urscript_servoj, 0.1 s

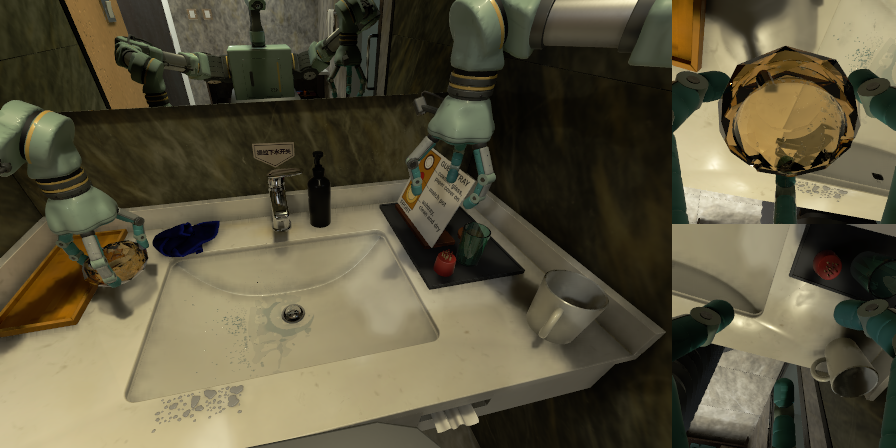R joints 135 36 -128 84 -89 107 -80, 520 -278 253, 0 -1 -100, -16 -99 1, 80, tips 0 -48 146, 41 24 147, -42 24 146. L joints 112 40 -115 72 -102 102 -43, 585 326 120, -1 -1 -100, 78 -63 0, 94, tips 0 57 147, 45 -24 147, -50 -27 147. Torso joints 252. Base. Head -10 36. Camera 113 -15 503, 79 -14 -59, -17 -98 0
servoj([2.3618, 0.6368, -2.2261, 1.4595, -1.5570, 1.8643, -1.4016]) # right
rq_move(111) # right
set_thumb([0.000, -0.048, 0.146]) # right
set_index([0.041, 0.024, 0.147]) # right
set_middle([-0.042, 0.024, 0.146]) # right
servoj([1.9484, 0.6976, -2.0152, 1.2570, -1.7833, 1.7822, -0.7589]) # left
rq_move(87) # left
set_thumb([0.000, 0.057, 0.147]) # left
set_index([0.045, -0.024, 0.147]) # left
set_middle([-0.050, -0.027, 0.147]) # left
set_torso([0.252])
set_base([0.000, 0.000, 0.0000])
set_head([-0.1738, 0.6279])

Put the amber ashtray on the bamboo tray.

set_thumb([0.000, -0.048, 0.147]) # right
set_index([0.042, 0.024, 0.147]) # right
set_middle([-0.041, 0.024, 0.146]) # right
servoj([1.9093, 0.7440, -2.0511, 1.1013, -1.7814, 1.7690, -0.9520]) # left
rq_move(113) # left
set_thumb([-0.001, 0.038, 0.146]) # left
set_index([0.022, -0.010, 0.142]) # left
set_middle([-0.025, -0.013, 0.144]) # left
set_base([0.000, 0.000, -0.0006])
